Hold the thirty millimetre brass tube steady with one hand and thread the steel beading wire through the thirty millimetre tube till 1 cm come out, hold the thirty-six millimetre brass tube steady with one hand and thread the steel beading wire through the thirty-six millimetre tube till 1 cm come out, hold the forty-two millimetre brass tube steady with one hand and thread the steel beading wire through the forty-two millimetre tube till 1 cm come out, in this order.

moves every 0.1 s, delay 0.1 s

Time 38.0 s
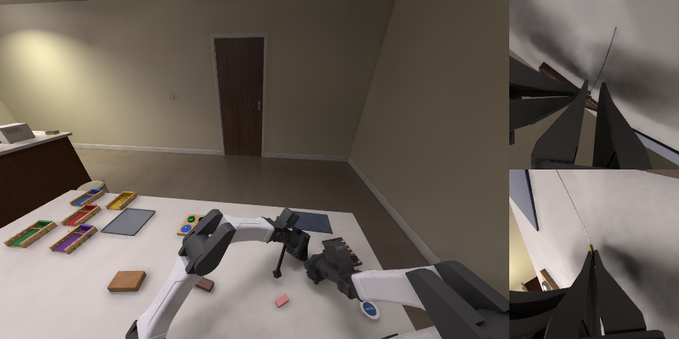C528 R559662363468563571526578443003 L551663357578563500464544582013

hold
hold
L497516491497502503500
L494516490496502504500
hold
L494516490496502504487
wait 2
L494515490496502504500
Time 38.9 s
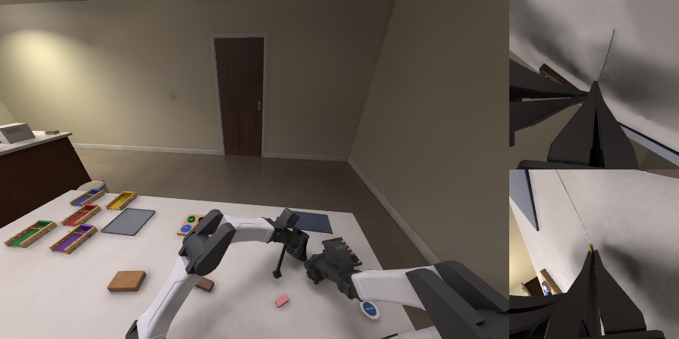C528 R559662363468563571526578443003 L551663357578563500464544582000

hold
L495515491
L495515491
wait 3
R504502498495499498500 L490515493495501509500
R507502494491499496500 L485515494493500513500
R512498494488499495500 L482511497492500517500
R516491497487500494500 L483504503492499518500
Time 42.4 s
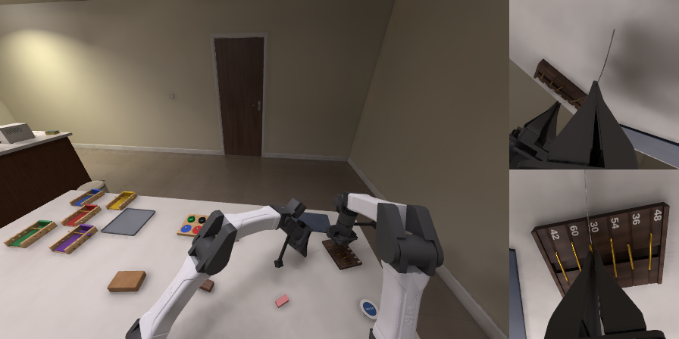C528 R597659371500600500521500402003 L550657360567574496457544579000

R498516501499502502500
R499520501499503502500
R500523499498504502500
R501523497
R501522496498503502510
R501518496498503502500
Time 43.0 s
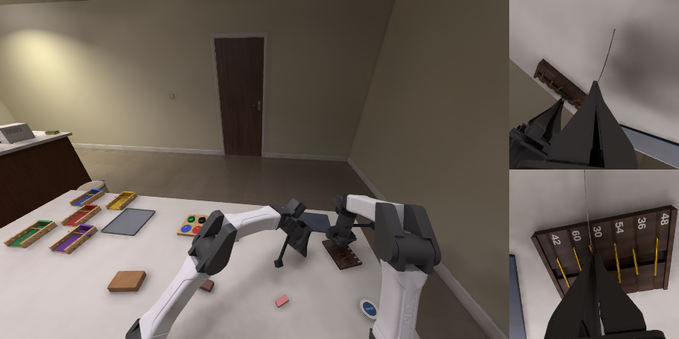C528 R597662372500600500520500402003 L550657360567574496457544579000

hold
hold
hold
hold
hold
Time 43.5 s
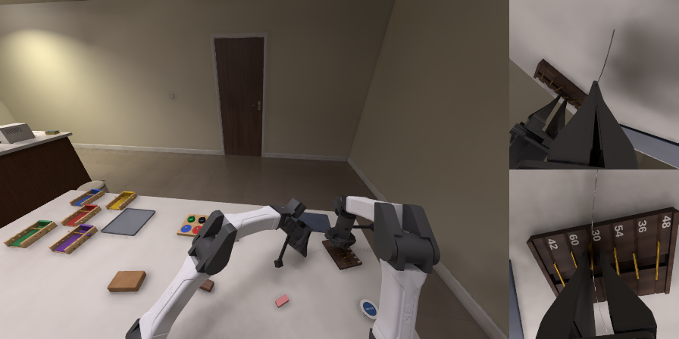C528 R597663371500600500519500402013 L550657360567574496457544579000

hold
hold
R501510497
R500498497499501501500
R499485497500500500500
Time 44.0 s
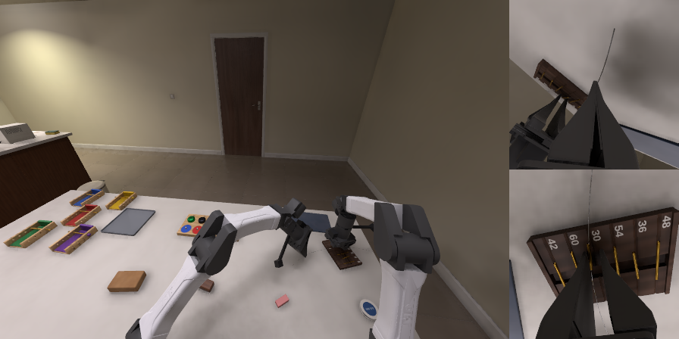C528 R597663371500600500519500402013 L550657360567574496457544579000

R498478497501499500500
R496473496502499500500
R494473491502498500500
R493476487503496500500
R492482485505496500500
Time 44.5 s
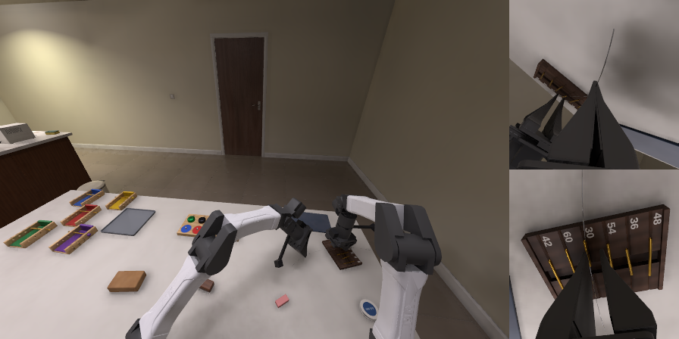C528 R596661370500600498520498402013 L550657360567574496457544579000

R490491481504495500500
R490499481503495500500
R491502487
R493504493
R495505496504497500500
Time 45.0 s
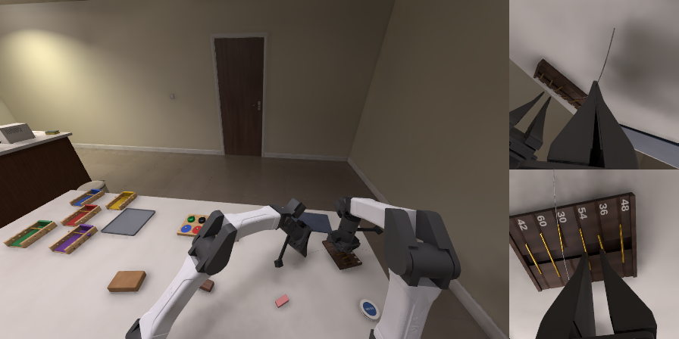C528 R594658363500600500523500403013 L550657360567574496457544579000

R496504498
R497501501503498500500
hold
hold
hold
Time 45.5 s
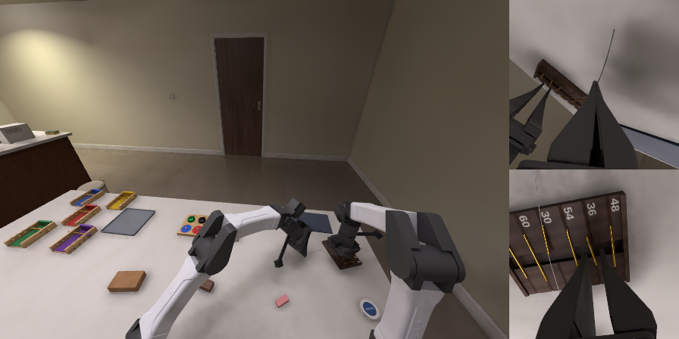C528 R593661361500600500523500403013 L550657360567574496457544579000

hold
hold
hold
hold
hold
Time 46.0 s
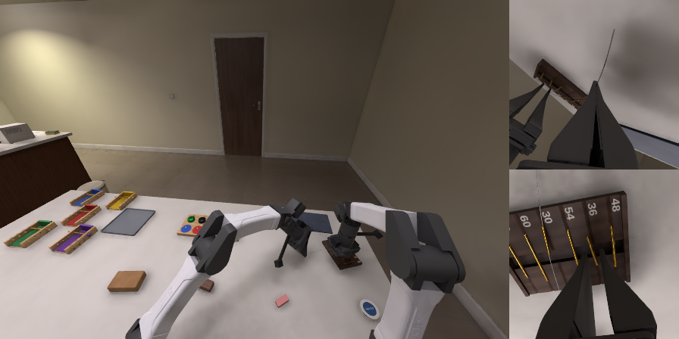C528 R593661361500600500523500403013 L550657360567574496457544579000

hold
hold
hold
hold
hold
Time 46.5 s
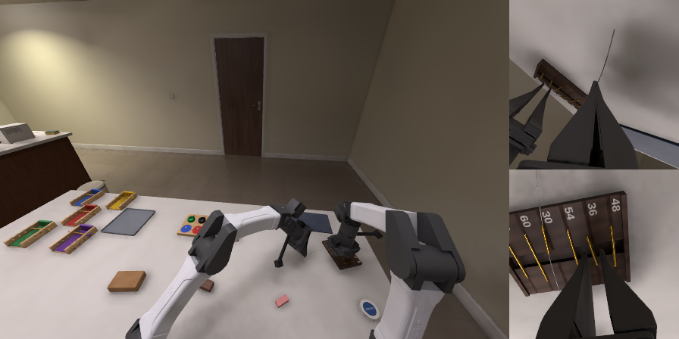C528 R593661361500600500523500403013 L550657360567574496457544579000

hold
hold
hold
hold
hold
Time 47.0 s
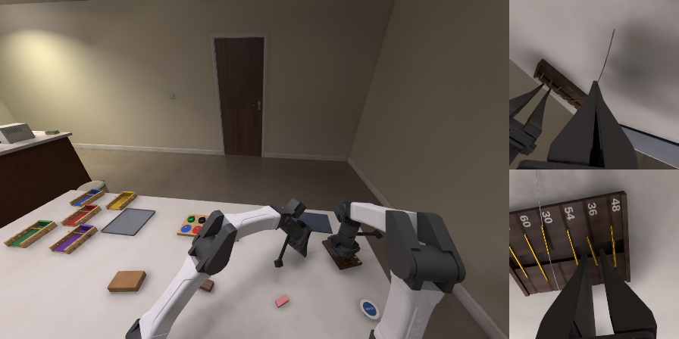C528 R593661361500600500523500403013 L550657360567574496457544579000

hold
hold
hold
hold
hold
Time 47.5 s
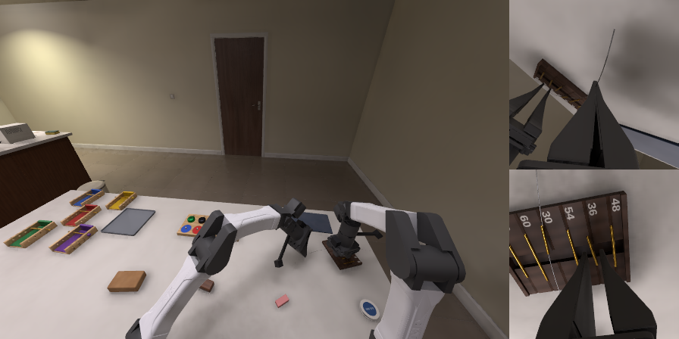C528 R593661361500600500523500403013 L550658360567574496457544579000

hold
hold
hold
hold
hold
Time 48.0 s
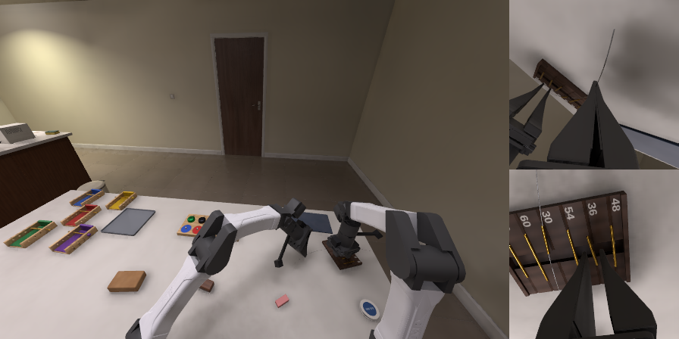C528 R593661361500600500523500403013 L550658360567574496457544579000

hold
hold
R497504502501500500500
R497512500499502500500
R497515500
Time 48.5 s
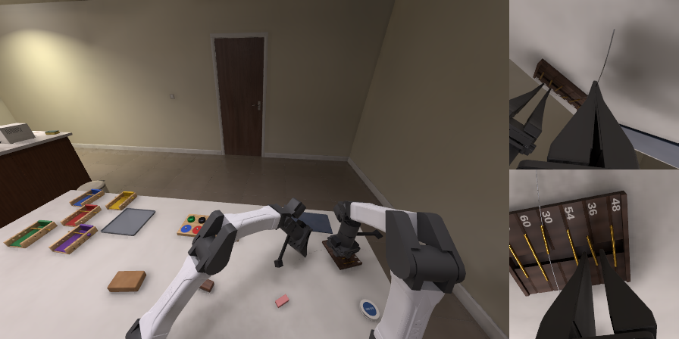C528 R593661361500600500523500403013 L550658360567574496457544579000

R496517499498502500500
R496518498
R497517498
R497515498498501500500
R498514497
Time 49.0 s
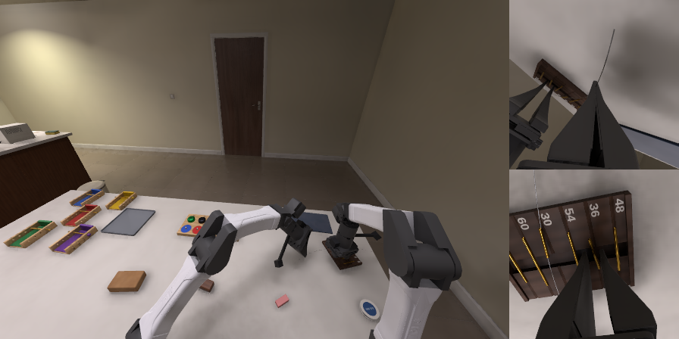C528 R593663361500600500522500402013 L550658360567574496457544579000

R498512497498501500500
hold
hold
hold
R497511496498501500497
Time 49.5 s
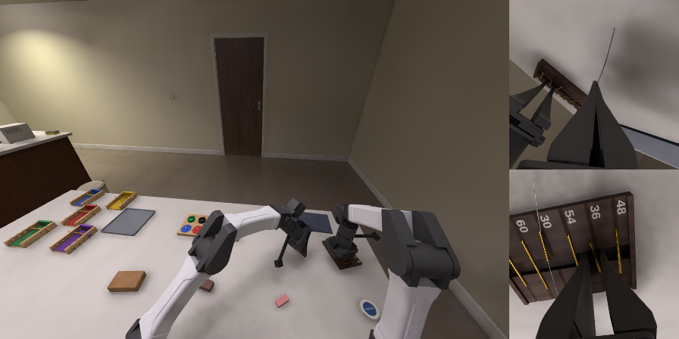C528 R593664361500600500522500402013 L550658360567574496457544579000

hold
hold
R497510496497500501497
hold
R497510496497500501497
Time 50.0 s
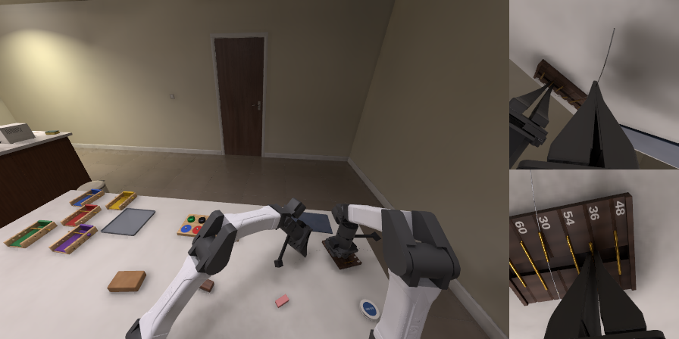C528 R593664361500600500521500402003 L550658360567574496457544579000

hold
hold
R497510496497500500509
hold
hold
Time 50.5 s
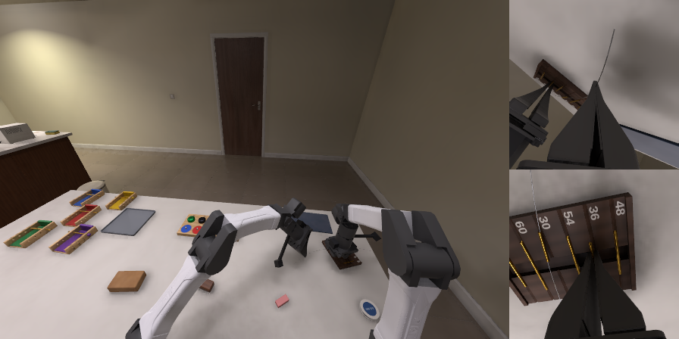C528 R593664361500600500521500402003 L550658360567574496457544579000

hold
hold
hold
hold
R498496495498502500500
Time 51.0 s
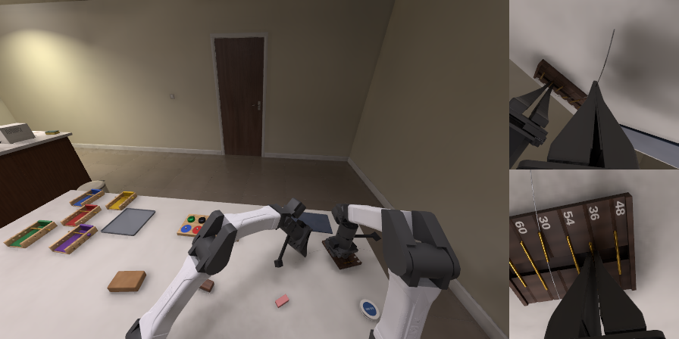C528 R593664361501600500521500402003 L550658360567574496457544579000

R498483496500503501500
R492474507505502502500
R484467518512501504500
R474466518518499506500
R463470511523497508500
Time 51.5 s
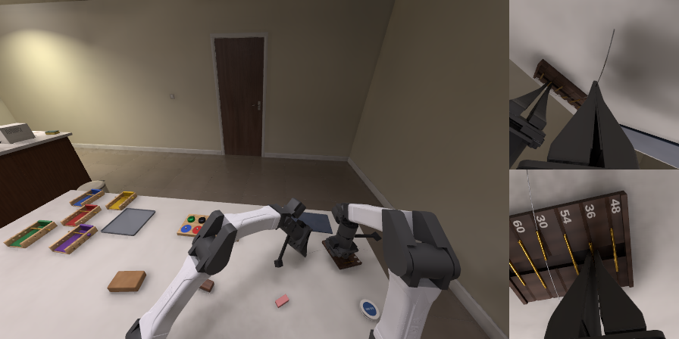C528 R592662361500600500520500402003 L550658360567574496457544579000

R453478500525495510500
R445488489525494512500
R440494486524493513500
R438494490526493513500
R439491494528494512500
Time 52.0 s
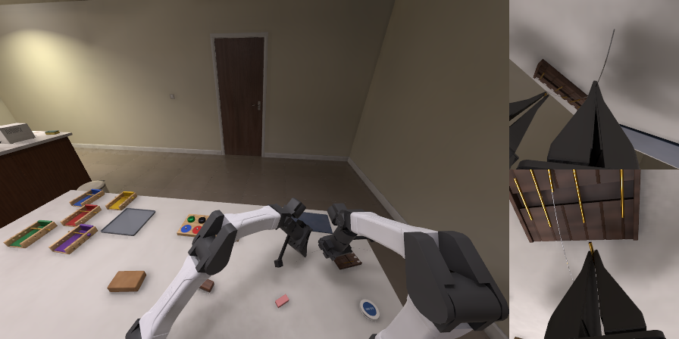C528 R578655359492597523526524407003 L550658360567574496457544579000

R441488496530495511500
R442485496531496512500
R443483496532497513500
R443481497532497514500
R442481497531497515500
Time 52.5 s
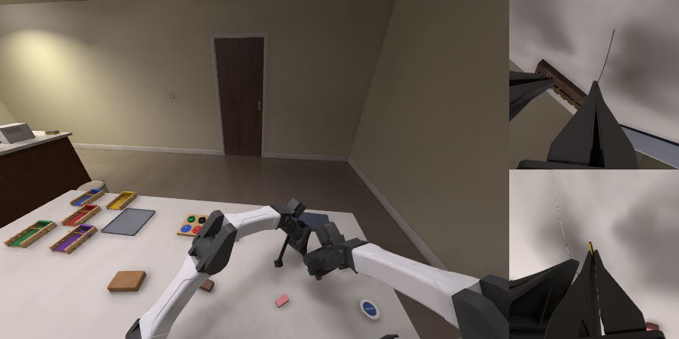C528 R556654352477585546533552421003 L550658360567574496457544579000

R442483494529495515500
R444488490526494515500
R452498488520494512500
R463507489514495508500
R474508497510497505500
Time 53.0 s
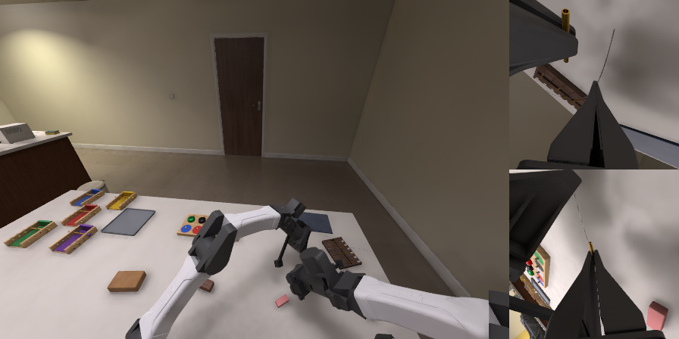C528 R535654346459567562535574443003 L550658360567574496457544579000

R483508504
R491506509504500502500
R496505511503500501500
R499504509
hold
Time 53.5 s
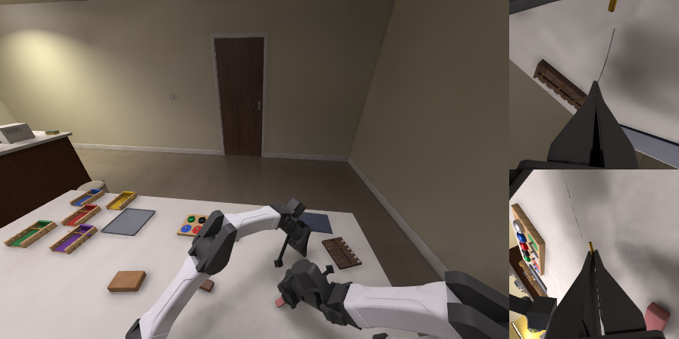C528 R528658345455563564536578449003 L550658360567574496457544579000

hold
hold
hold
hold
hold
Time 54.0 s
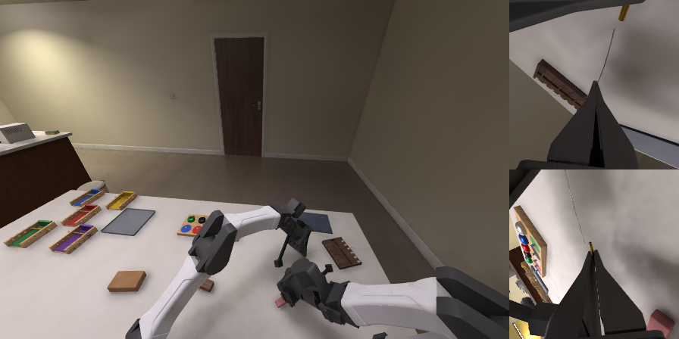C528 R528658346455562565535579449003 L550658360567574496457544579000

hold
hold
hold
hold
R499500502501499501500 L496511504501501503500
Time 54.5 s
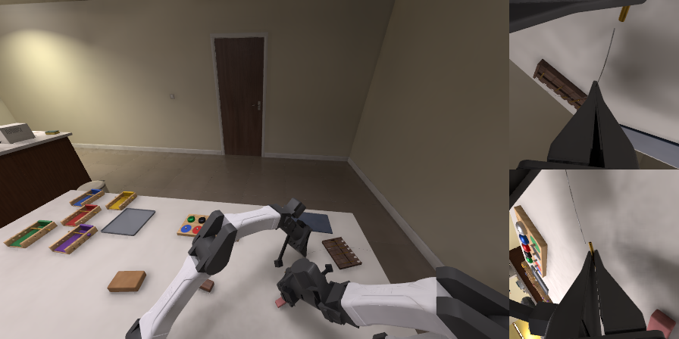C528 R528658346455562565535579449003 L550658360567574496457544579000

R498498502502499502500 L497509505502503502500
R497498502 L497508505503503502500
L497508505
hold
hold
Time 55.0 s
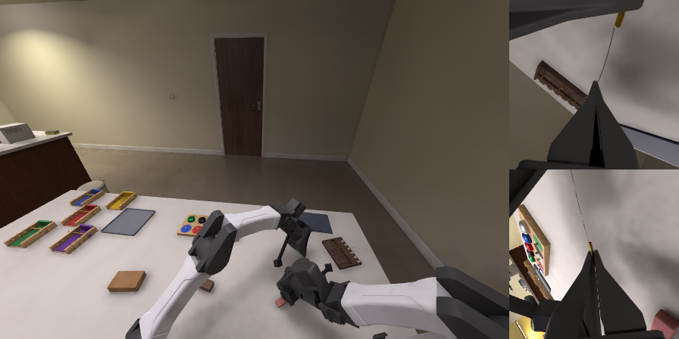C528 R528657347454560565534580450003 L550658360567574496459542581000

hold
R500502500
hold
R500503499499501501500
R501504499498502502500
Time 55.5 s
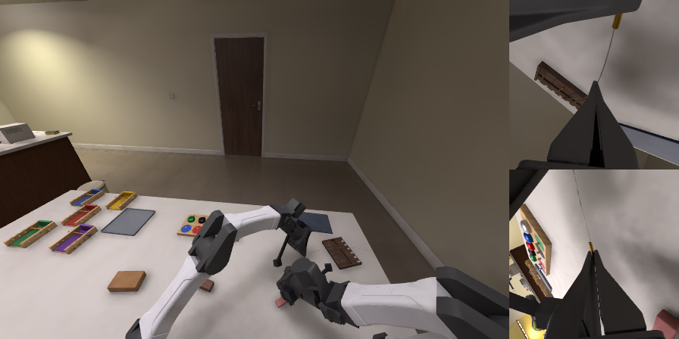C528 R528657347454560566534580451003 L550658360567574496459542581000

L497508503499500502500
R501504499 L495509501499500503500
L495510501
L494510500498500504500
L494510500
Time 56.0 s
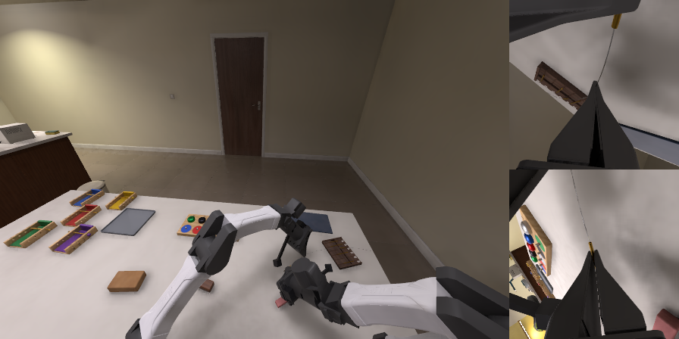C528 R528657347454560566533580450003 L549658360567574495459542581000

L493510500498500504500
L493510500498500504500
L494510500
hold
L495509501
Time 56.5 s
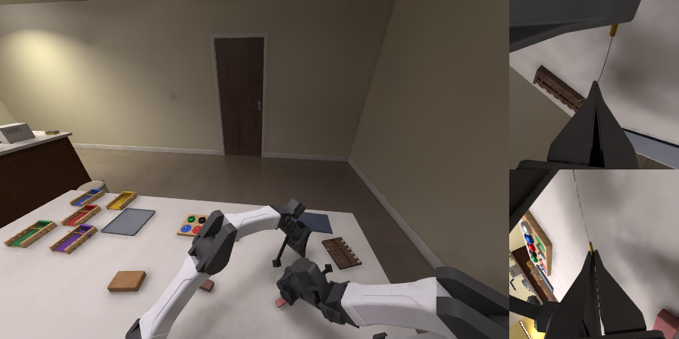C528 R528657347454560566532580450003 L548658359566575494459542581000

L495509501499500503500
hold
hold
hold
hold
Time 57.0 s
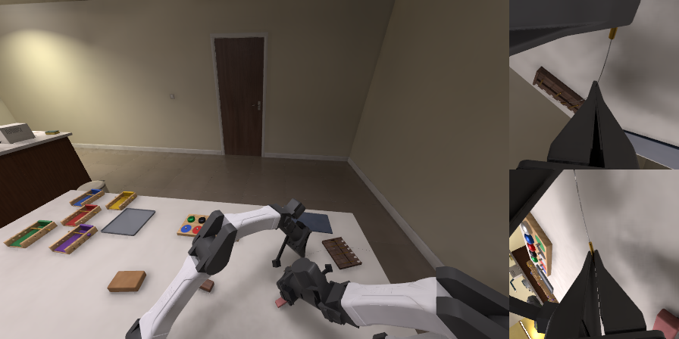C528 R528657347454560566532580450003 L548659359565576494458542580000

L499496503502498499500
L501485503503497496500
L498483504504496496500
L493482504504495496500
L492479504
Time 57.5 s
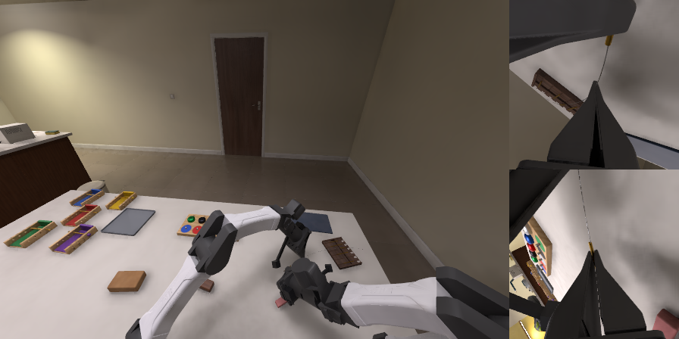C528 R528657347454560566532580450003 L548660359565576494458543580000

L492477505505495495500
L492479505504495495500
L490483505
L488487503503495497500
L487489501502495498500
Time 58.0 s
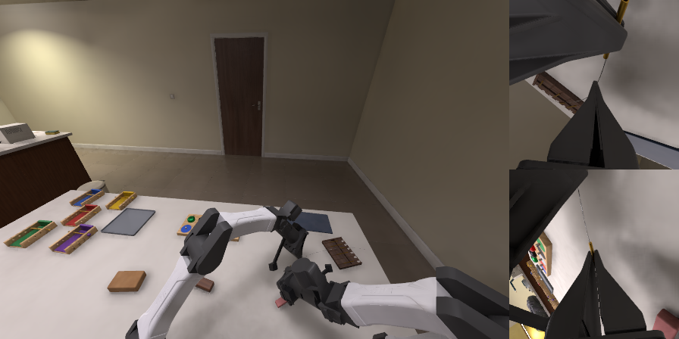C528 R528657347454560566532580450003 L544658357566575496456542579000

L490488502
hold
L498485506
hold
hold
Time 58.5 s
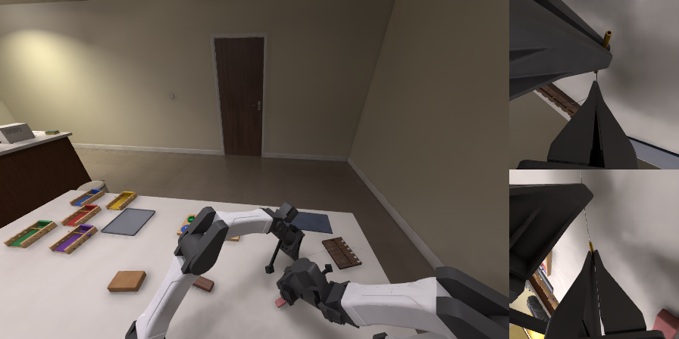C528 R528657347454560566532580450003 L541659356566575497454543578000

hold
hold
R501504499498501502500 L496491500499498500500
R501504499498502502500 L493495495496499501500
R501504499497502503500 L491497492495500502500
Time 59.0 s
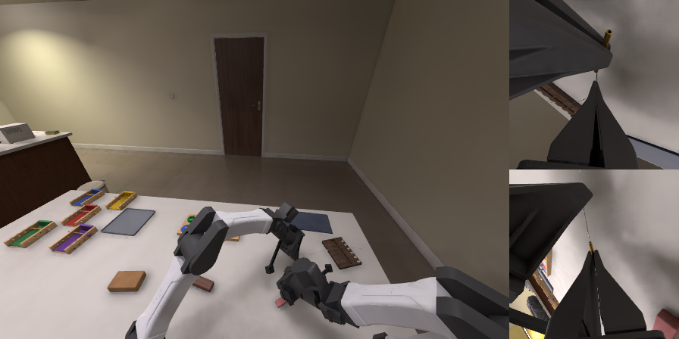C528 R528657347454560566532580449003 L541659356566575497454543578000

R501504498497503503500 L490497491494500503500
R501504498497503504500 L489498490494500503500
R501505498497503504500 L489497490494500503500
hold
hold
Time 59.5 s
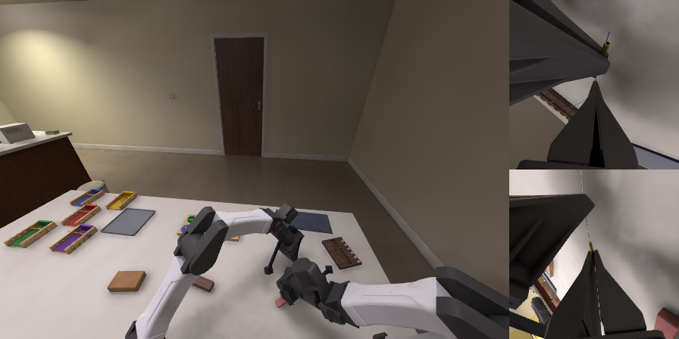C528 R528657347454560566529580447003 L539660354563577494454544577000

hold
hold
hold
hold
hold
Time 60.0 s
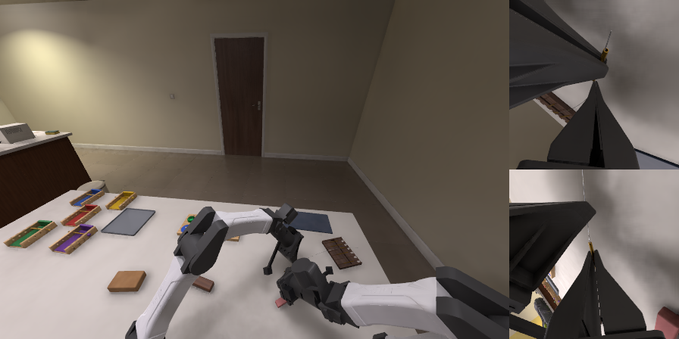C528 R528658347454560566528580446003 L539660353563578493453545576000

hold
hold
hold
hold
hold
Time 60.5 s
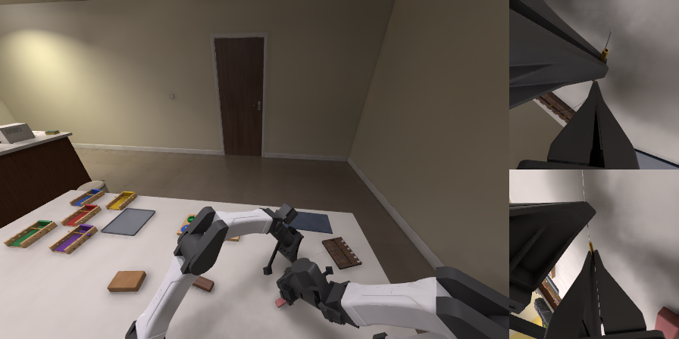C528 R528658346454560566528580446003 L539660353563578493453545576000

L497494498498499500518
L497494499
hold
hold
L497491502499500499500
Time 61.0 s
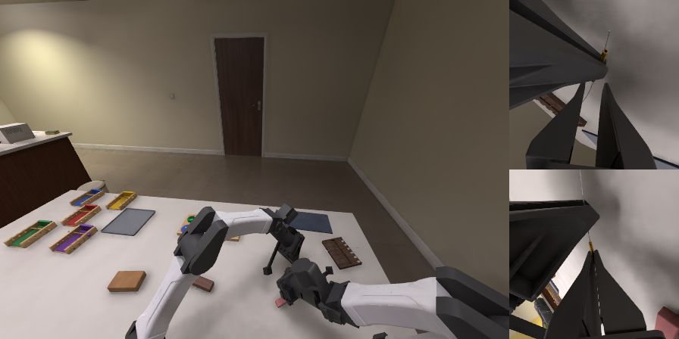C528 R528658346454560566528580446003 L538660353562578493453545576018

R500503499498500502500 L497489505500502499500
R497499499496500506500 L503486515502502496500
R495496500493500510500 L510482524506502491500
R499494504492501512500 L514470528510502485500
R505492508493503512500 L510465523513502481500
